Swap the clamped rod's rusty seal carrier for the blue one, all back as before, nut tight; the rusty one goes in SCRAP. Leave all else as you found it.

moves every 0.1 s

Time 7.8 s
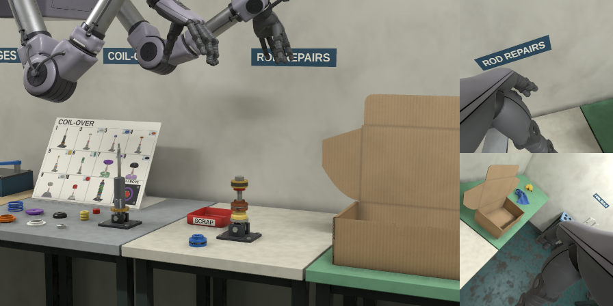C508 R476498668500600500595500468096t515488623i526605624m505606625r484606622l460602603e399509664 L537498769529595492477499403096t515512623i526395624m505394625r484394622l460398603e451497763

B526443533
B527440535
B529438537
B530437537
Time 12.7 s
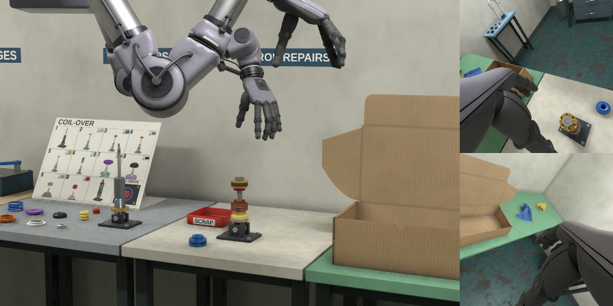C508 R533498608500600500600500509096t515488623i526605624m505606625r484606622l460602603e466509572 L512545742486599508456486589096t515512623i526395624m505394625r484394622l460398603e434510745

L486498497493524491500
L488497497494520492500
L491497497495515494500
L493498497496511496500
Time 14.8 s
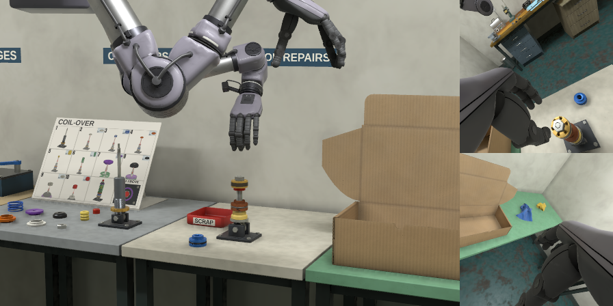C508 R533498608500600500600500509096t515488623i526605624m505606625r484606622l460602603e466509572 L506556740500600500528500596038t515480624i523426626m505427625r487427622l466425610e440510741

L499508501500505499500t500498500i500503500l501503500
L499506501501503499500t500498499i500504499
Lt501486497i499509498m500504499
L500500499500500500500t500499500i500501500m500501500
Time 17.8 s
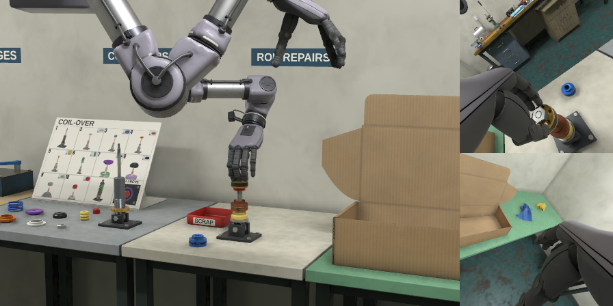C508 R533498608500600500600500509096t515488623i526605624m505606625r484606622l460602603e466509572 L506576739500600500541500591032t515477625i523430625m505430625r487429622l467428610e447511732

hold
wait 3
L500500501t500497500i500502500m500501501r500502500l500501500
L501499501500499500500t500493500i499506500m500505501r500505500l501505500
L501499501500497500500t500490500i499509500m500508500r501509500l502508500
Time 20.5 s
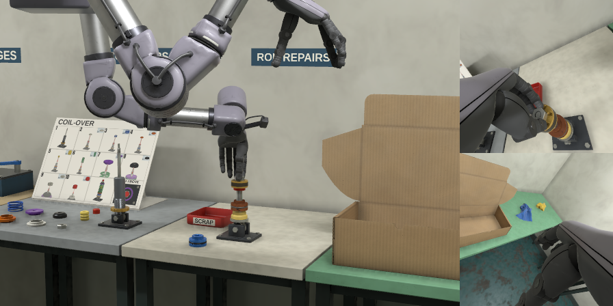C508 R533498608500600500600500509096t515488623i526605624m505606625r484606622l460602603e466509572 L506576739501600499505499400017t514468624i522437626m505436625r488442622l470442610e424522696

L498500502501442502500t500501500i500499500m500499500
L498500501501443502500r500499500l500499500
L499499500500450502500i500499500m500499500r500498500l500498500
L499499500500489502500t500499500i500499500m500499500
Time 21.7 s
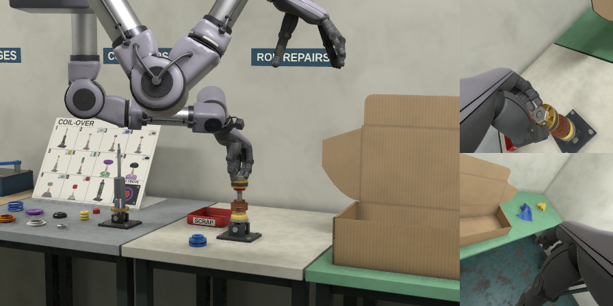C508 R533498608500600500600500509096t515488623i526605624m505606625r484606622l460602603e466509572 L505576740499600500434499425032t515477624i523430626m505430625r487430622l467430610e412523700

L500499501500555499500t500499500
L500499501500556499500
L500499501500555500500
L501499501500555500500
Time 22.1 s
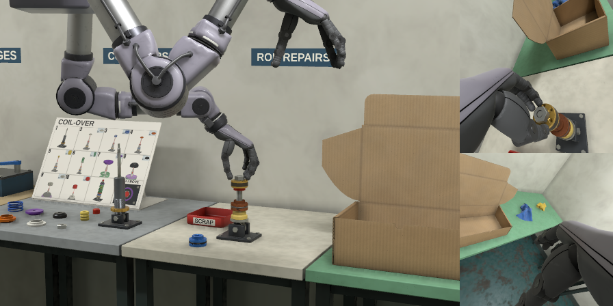C508 R533498608500600500600500509096t515488623i526605624m505606625r484606622l460602603e466509572 L505576740499600500400499496031t515477624i523430626m505430625r487430622l467430610e403521719

L501499500499555499500
L501499500499554499500
L501499500499554500500
L501499500499555500500
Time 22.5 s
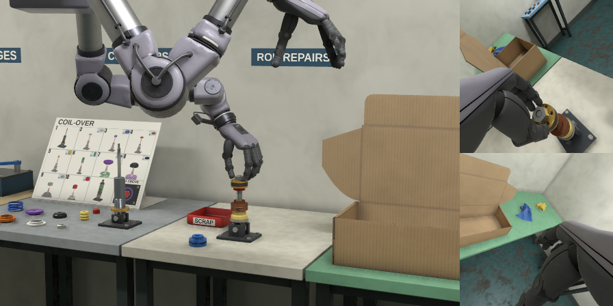C508 R533498608500600500600500509096t515488623i526605624m505606625r484606622l460602603e466509572 L505576740499600501427499568032t515477624i523430626m505430625r487430622l467430610e410515739

L501499500499555500500
L501499500499555500500
L501499499499555500500t500498500i500501500m500502500r500502500l500502500
L501499499500555500500t500495500m500505500r500505500l501505500
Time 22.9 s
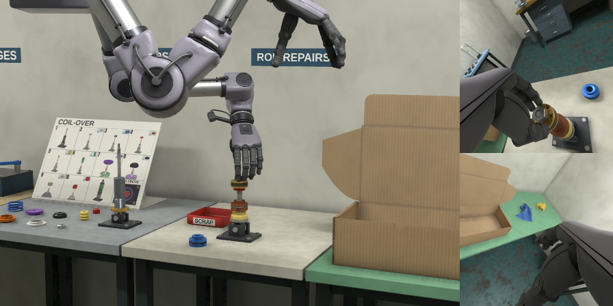C508 R533498608500600500600500509096t515488623i526605624m505606625r484606622l460602603e466509572 L506576740500600500499500600030t515476624i523430626m505431625r487431622l467430610e432513739

L501499499500551500500m500505500r500505500
L501499499499533501500t500496500m500505500r500506500l501506500
L500499499t500496500m500501500r500505500
Lt500496500m500499500
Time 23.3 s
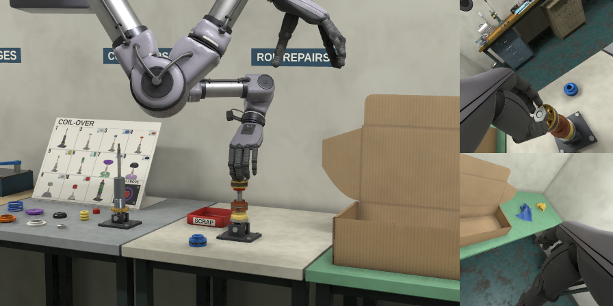C508 R533498608500600500600500509096t515488623i526605624m505606625r484606622l460602603e466509572 L506575740500600499537501593023t515471624i522431626m505435626r488438622l469437610e446511733

Lt500498500i500502499m500501499l500502500
L500500500500497500500t501491497i499507498m500505498r500501500
L500501500501478500500t502482494i499511497m500508498
L500501501501458500500t502479493i499511498m500507498
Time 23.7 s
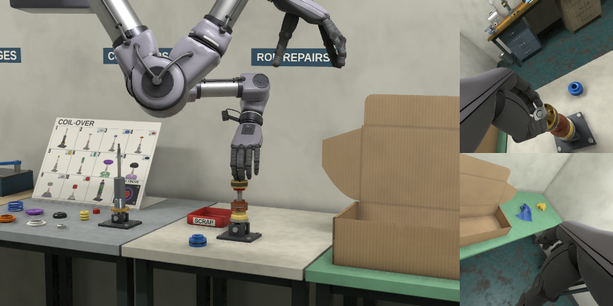C508 R534498608500600500600500509096t515488623i526605624m505606625r484606622l460602603e466509572 L506576740500600501515499599017t514468624i522434625m505438625r488439622l469438610e443512734

L498500501500448500500m500506498r500501500l500501500
L498500500499447499500t504480493i499512497m500506498l500502500
L499500499499445499500t505479492i499514496m500507498r500502500
L499500499500445499500i499513496l500502500
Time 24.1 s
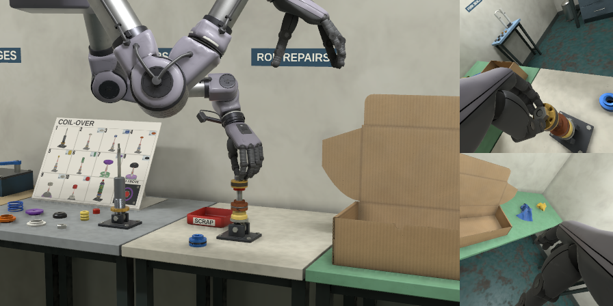C508 R533498608500600500600500509096t515488623i526605624m505606625r484606622l460602603e466509572 L506575740499600500441499581016t513467623i522434625m505438625r488441622l469440610e420514741

L499500499500445499500t505480493
L500500499500445499500
L500500499500447499500
L500500499501447499500
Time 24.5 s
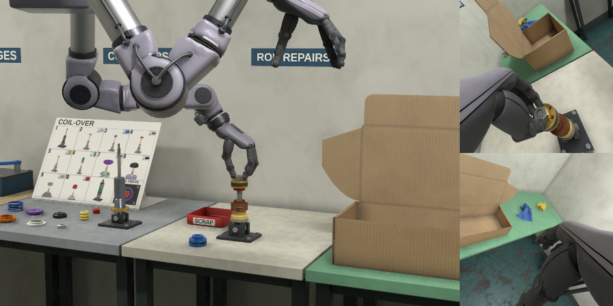C508 R533498608500600500600500509096t515488623i526605624m505606625r484606622l460602603e466509572 L505575740499600499401499514015t514467624i522434625m505439625r488441622l469441610e404518731

L500500499501446499500
L501500499501445499500
L501500499501446500500t505481493m500504498
L502500499501446500500
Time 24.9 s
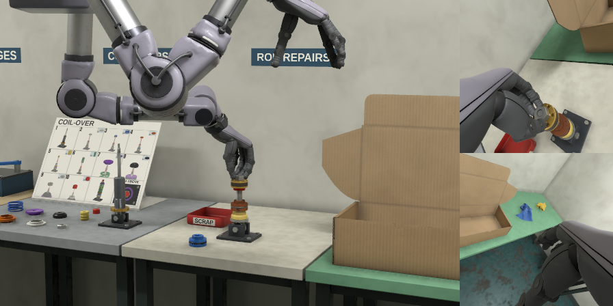C508 R533498608500600500600500509096t515488623i526605624m505606625r484606622l460602603e466509572 L505575740499600498421499438015t514467624i522435625m505440625r488441622l469441610e405522708

L502500500502446500500
L502500500502446500500
L502500500501446500500
L502500501501446500500
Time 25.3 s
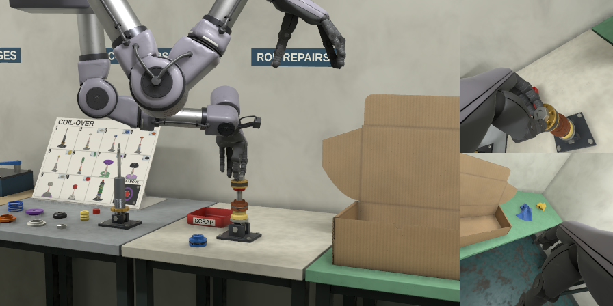C508 R533498608500600500600500509096t515488623i526605624m505606625r484606622l460602603e466509572 L505576739501600499489499401015t514468624i522436625m505440624r488441622l469441610e420522696

L502500501501447501500
L502500501501446501500t504485496i499508498m500502500
L502500502500445501500t502495499i500503500m500501500
L501499502500452501500t501500500i500499500m500500499
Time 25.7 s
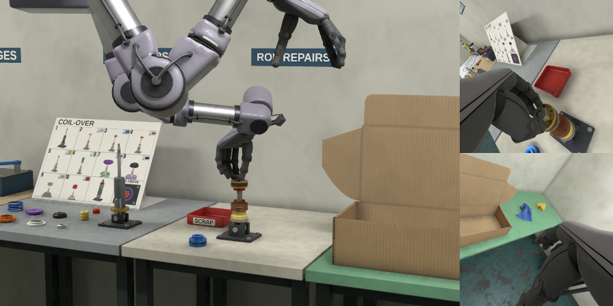C508 R533498608500600500600500509096t515488623i526605624m505606625r484606622l460602603e466509572 L505575739501600499562499422017t513469624i522435625m505439625r488441622l469441610e440519698

L501500502501489501500t501501500m500499500r500499500l500499500
L500500502501530501500i500499500r500498500l500498500
L499501501500550500500t501500500i500498500m500500499
L500500501500554500500t500501499i500496500m500497499r500496500l499496500
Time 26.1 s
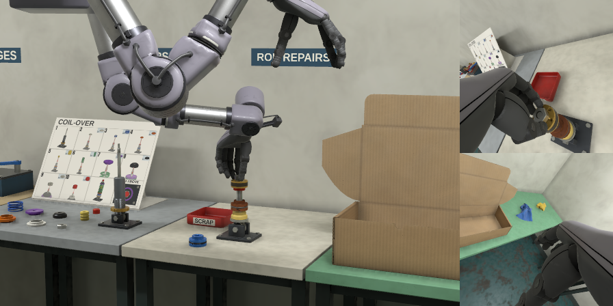C508 R533498608500600500600500509096t515488623i526605624m505606625r484606622l460602603e466509572 L505576739500600499526499403021t514472624i522434625m505438624r488440622l469439610e435520697

L500499501500554500500t500505500i501495500m500492500r499493500l499494500
L500499501500554500500t501505499m500491500r499490500l498492500
L499500501500555499500t501504500m500495501r499493500l498492500
L499500501500555499500t501501500i500501500
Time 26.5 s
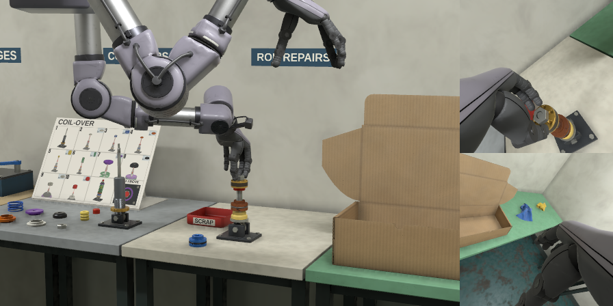C508 R533498608500600500600500509096t515488623i526605624m505606625r484606622l460602603e466509572 L505576740499600499449499414033t514477624i523429625m505429625r487430622l467430610e416523698

L500500501500555499500m500501501l500498500
L501499501500554499500i500501500
L500499500500554499500
L500500500499553499500
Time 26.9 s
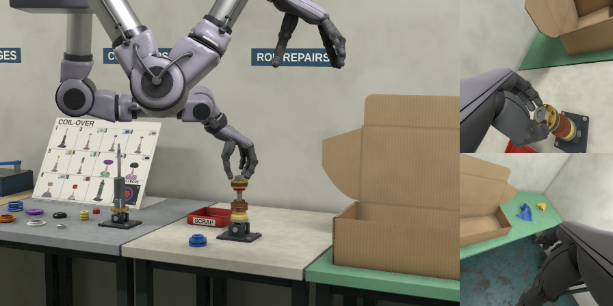C508 R533498608500600500600500509096t515488623i526605624m505606625r484606622l460602603e466509572 L505575740499600501403500477031t515476624i522431625m505430625r487430622l467429610e404522713

L501500500499553500500
L501499501499555500500
L501499500499554500500
L501499500499555500500
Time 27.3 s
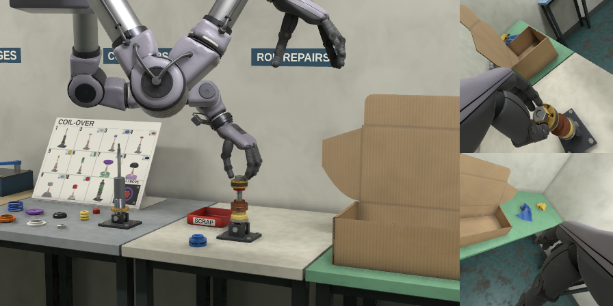C508 R533498608500600500600500509096t515488623i526605624m505606625r484606622l460602603e466509572 L506576740500600502416499554031t515476624i522431625m505430625r487430622l467429610e407516735

L501499500498554501500
L501499500498554501500
L501499500499555500500
L501499499499554501500i500501501m500502500r500502500l500502500
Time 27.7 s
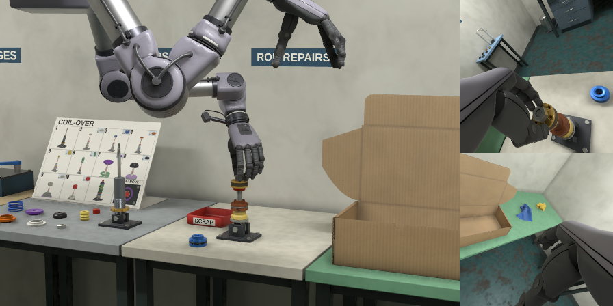C508 R533498608500600500600500509096t515488623i526605624m505606625r484606622l460602603e466509572 L506576740501600501479499598031t515476624i523430625m505430625r487430622l467429610e426514741

L501499499499554501500t500496500i500504500m500505499r500505500l501505500
L501498499499551501500t500492500i500505500m500505500r500505500
L500499499499533502500t500496501i500502500m500505500r500506500l501506500
L500499499500513502500t500497500m500504500r500505500l501505500
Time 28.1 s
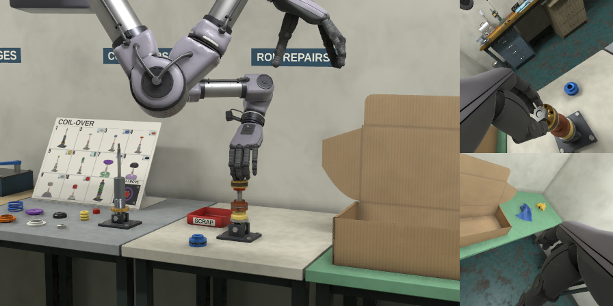C508 R533498608500600500600500509096t515488623i526605624m505606625r484606622l460602603e466509572 L506575740501600499537500593022t515472625i522433626m505436625r488436622l468436610e445511733

Lt501497499i500503499m500500499r500505500
Lt501489497i499508498m500501499
L500500500500496500500t502486496i499509498m500502499
L500500500500478500500i499507498m500503499
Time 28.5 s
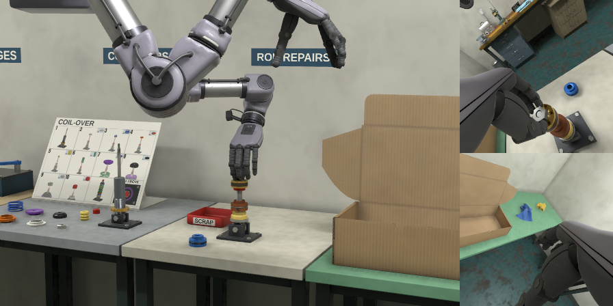C508 R533498608500600500600500509096t515488623i526605624m505606625r484606622l460602603e466509572 L506575740500600500531500595019t515470624i522435625m505436625r488440622l469438610e446511733

L499500500500458500500t502486496i499508498m500504499r500501500l500502500
L499500501500448500500i499509497m500504499
L499500500500446500500t502485496i499510498r500501500
L499500500500446499500t503483495i499512497m500505499
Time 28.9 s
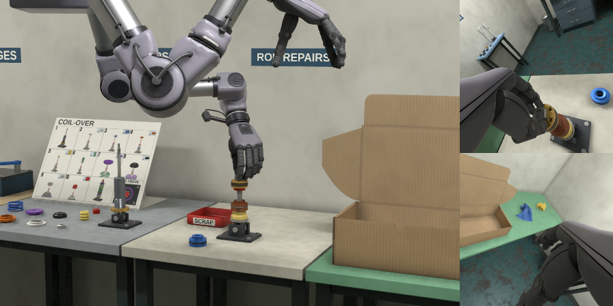C508 R533498608500600500600500509096t515488623i526605624m505606625r484606622l460602603e466509572 L506575740499600501458499591018t514469624i522435625m505437625r488441622l469440610e426514741

L499500500500445499500t503481494
L499500500500445499500i499513496m500505498
L500500500500446499500
L500500500500446499500
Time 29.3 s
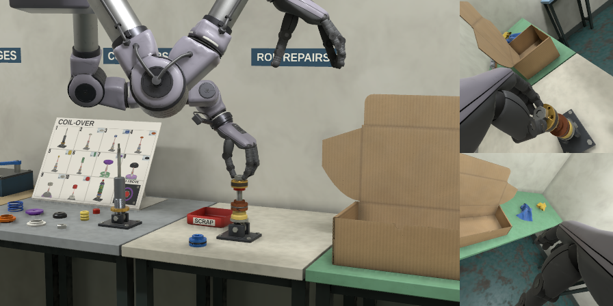C508 R533498608500600500600500509096t515488623i526605624m505606625r484606622l460602603e466509572 L505575740499600499406499533017t514469624i522435626m505438625r488441622l469440610e407516735

L500500500501446499500
L500500500501445499500
L500500500501446500500
L501500500502445500500
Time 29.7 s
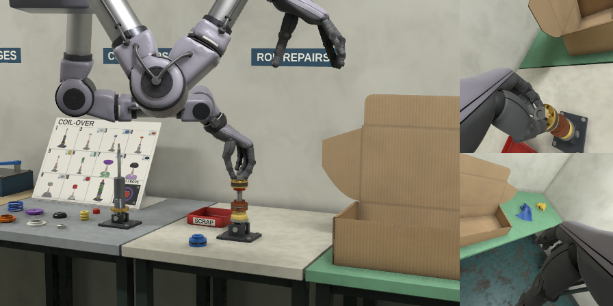C508 R533498608500600500600500509096t515488623i526605624m505606625r484606622l460602603e466509572 L505575740500600498410499456017t514469624i522435625m505438624r488441622l469440610e404521714

L501500500502445500500
L501499500502445500500
L501499500501446501500
L501500500501445501500
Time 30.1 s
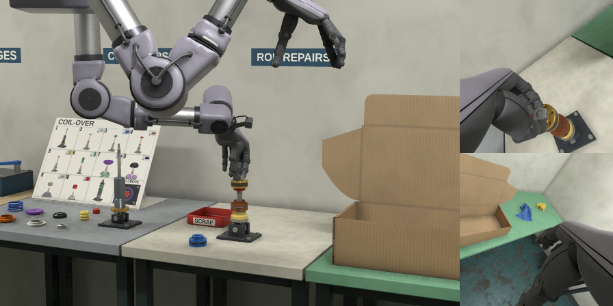C508 R533498608500600500600500509096t515488623i526605624m505606625r484606622l460602603e466509572 L505575739500600499470499405017t514469624i522436625m505439624r488441622l469440610e415523698

L501500501501446501500
L501499501501447501500
L501499501501445501500t503485495i499509497m500502499
L501499501501446501500t501495499i500503499m500501500
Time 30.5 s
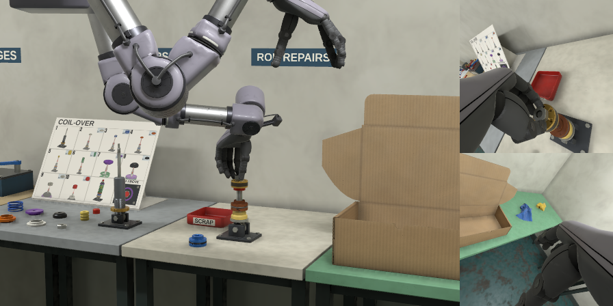C508 R533498608500600500600500509096t515488623i526605624m505606625r484606622l460602603e466509572 L505575739501600500547499412017t513470624i522436625m505438624r488441622l469440610e435520697

L501499502500454502500t501500500i500499500m500499500
L500499502500489502500t501500500r500499500l500499500
L500499502500529501500t501500500i500499500m500499500r500498500l500498500
L498501500500549500500t501500499i500498500
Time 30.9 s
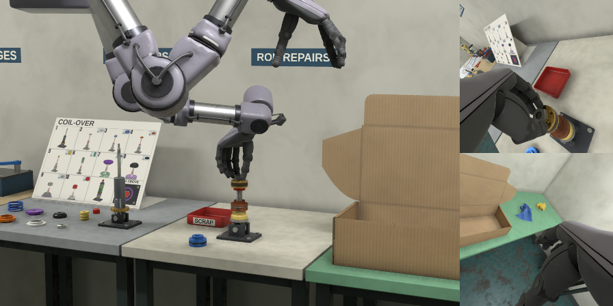C508 R533498608500600500600500509096t515488623i526605624m505606625r484606622l460602603e466509572 L505575739500600499545499411021t514472624i522435625m505437625r488440622l469439610e440519698

L499500500500555500500t500502500i500496500m500497500r500496500l499496500
L500500500501555500500t500504500i500495500m500494500r499493500l499494500
L500500501501553500500t501505500i500497500m500493500r499491500l498492500
L499500501500554500500m500496500l499493500
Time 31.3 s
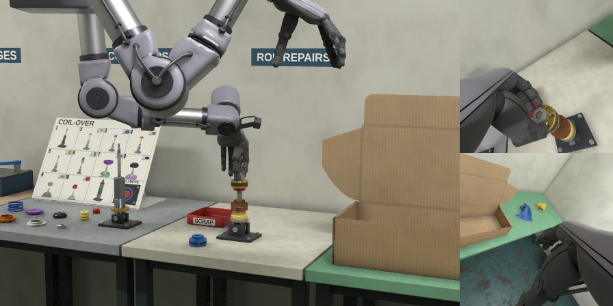C508 R533498608500600500600500509096t515488623i526605624m505606625r484606622l460602603e466509572 L505575740499600500467499406031t514477624i523430625m505431625r487432622l467432610e420522697

L499499501500554499500t501501500m500499501
L500499501500554499500
L500500501500554499500t500499500
L501500501500554499500
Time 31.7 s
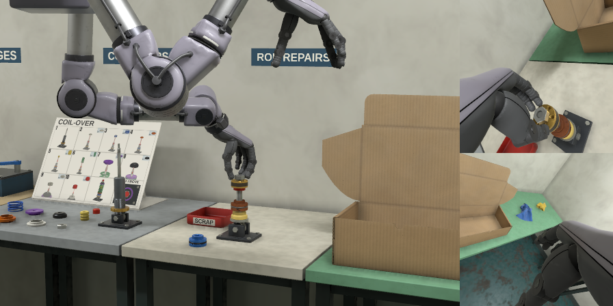C508 R533498608500600500600500509096t515488623i526605624m505606625r484606622l460602603e466509572 L505575740499600500409500459031t515477624i523430625m505430626r487430622l467429610e406522708

L500499500500554500500
L501499500499553500500
L501500500499554500500
L501499501499554500500
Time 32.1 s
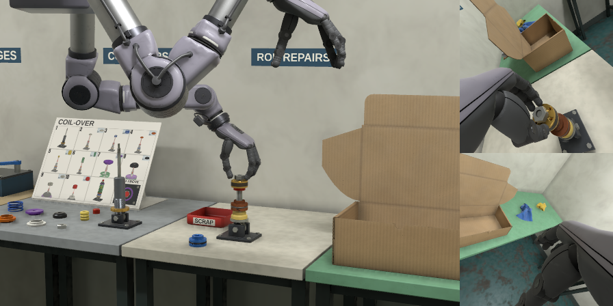C508 R533498608500600500600500509096t515488623i526605624m505606625r484606622l460602603e466509572 L505575740500600501407499536031t515477624i523430625m505431626r487430622l467429610e404518730

L501499500499555500500
L501499500499554500500
L501499500498554500500
L502499500498554501500
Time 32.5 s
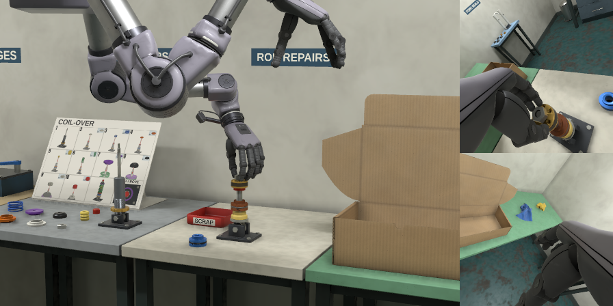C508 R533498608500600500600500509096t515488623i526605624m505606625r484606622l460602603e466509572 L505575740500600501460499592031t515477624i523430625m505431626r487430622l467429610e420514741

L502499500499555501500t500499500i500502500m500502500r500502500l500501500
L501499499500555501500t500495500i500505500m500506500r500505500l501504500
L500498499500551501500t500496500r500505500
L500498499499533501500t500496500i500505500m500506500r500506500l501505500
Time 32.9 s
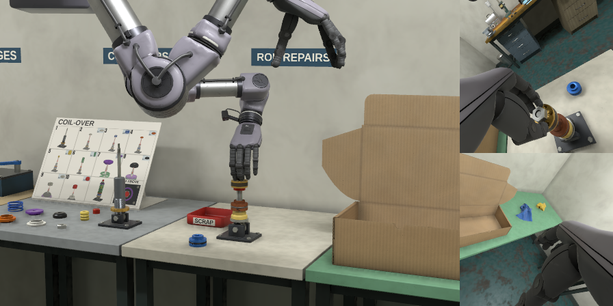C508 R533498608500600500600500509096t515488623i526605624m505606625r484606622l460602603e466509572 L506575739501600500533500594023t515473624i522434625m505436626r488434622l468432610e443512734

L500499499499512501500t500497501i500501500r500505500l501506499
Lt500497501m500500499
Lt500499500i500499500
L500500500501497501500t501493498i500505499m500504499r500504500l501504500
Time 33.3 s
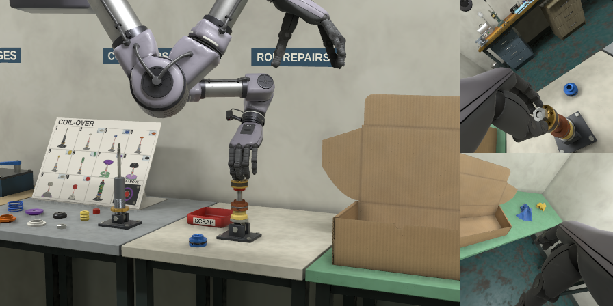C508 R533498608500600500600500509096t515488623i526605624m505606625r484606622l460602603e466509572 L506575740500600500536500593021t515471625i522434626m505436625r488439622l469438609e446511733

L500500500501478500500t502486495i499510497m500507498r500504500l501504500
L500500501500458500500t502479493i499513496m500508498
L499500502499448500500t502483494i499511497m500505498
L499500501500446500500t503482493i499512496m500506498
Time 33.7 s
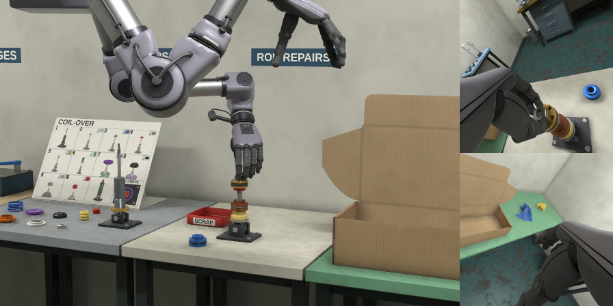C508 R533498608500600500600500509096t515488623i526605624m505606625r484606622l460602603e466509572 L506575740499600501477499597017t514468624i522435625m505439625r488443622l469441609e432513739

L499499500500445499500t503482494
L499499500500445499500
L499500500500447499500
L499500500500446499500
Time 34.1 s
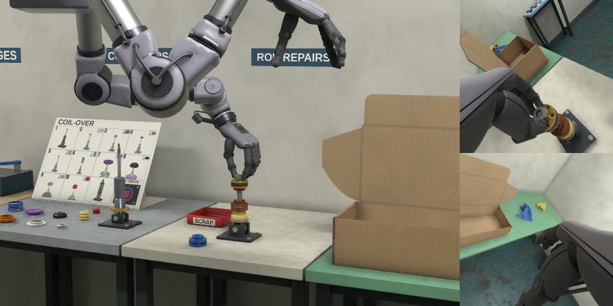C508 R533498608500600500600500509096t515488623i526605624m505606625r484606622l460602603e466509572 L506575740499600500414499551016t514469624i522436625m505439625r488443622l470441609e410515739

L499499500500446499500
L499499500501446499500
L500500500501445499500
L500499500501446499500
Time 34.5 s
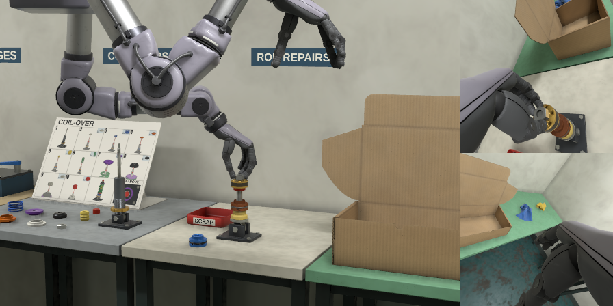C508 R533498608500600500600500509096t515488623i526605624m505606625r484606622l460602603e466509572 L505575740500600499403499474016t514469624i522436625m505439625r488443622l470441609e403521719

L500499500501446500500
L501499500501446500500
L501499500501445500500
L501499500501446500500
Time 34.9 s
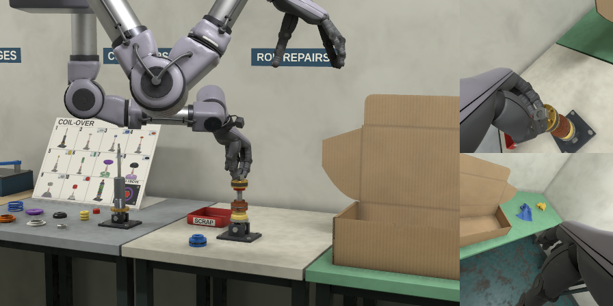C508 R533498608500600500600500509096t515488623i526605624m505606625r484606622l460602603e466509572 L505575739500600499451499413016t514469624i522436625m505440625r488443622l470441609e411523700

L501499500501446501500
L501499500501445501500
L501499501501447501500
L501499501500446501500t503486496i499509498m500503499
